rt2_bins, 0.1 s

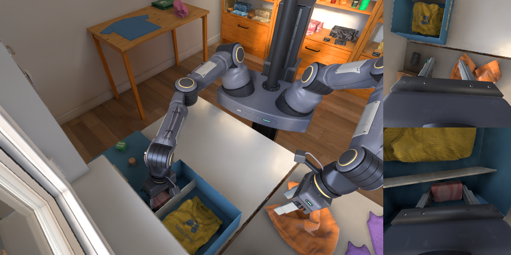R 742 -131 35, 21 -4 -98, 95 -22 21, 70. L 617 247 201, 16 -45 -88, -96 11 -24, 60. Base. Camera 977 216 814, -55 -41 -72, -54 84 -6

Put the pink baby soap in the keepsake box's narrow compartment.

0 128 129 126 126 128 128 103 128 128 128 128 128 128 115 128 128 128
